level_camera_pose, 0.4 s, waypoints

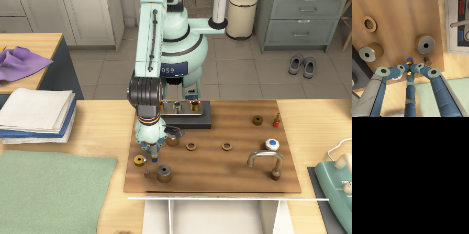R -91 799 608, 0 100 1, -76 0 -65, 3, tips 0 -11 146, 7 4 145, -8 5 146. Base. Camera 1738, -2 73 68, 100 3 0
R477700402500600501424500435003t500500500i500500500m500500500 B500500500

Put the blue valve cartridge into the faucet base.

R478686418500600501424501435009t500518489i479487484m522486483
